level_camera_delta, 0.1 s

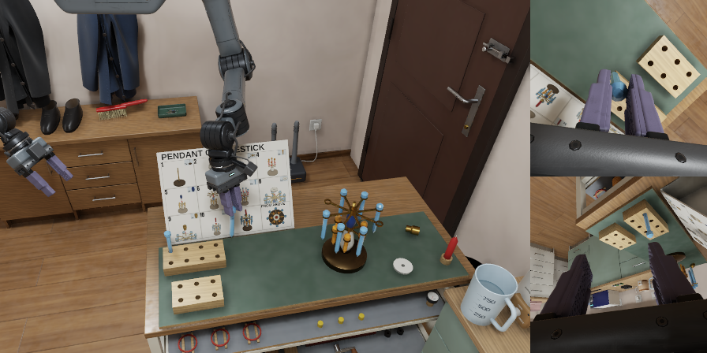R -545 717 853, 58 79 -20, 32 0 95, 60. L -73 752 801, 16 96 -21, -72 -3 -69, 19. Base. Camera 1016, 1 63 78, 100 -2 0

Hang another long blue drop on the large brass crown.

R500500500 L562481501502482500491 B500500500
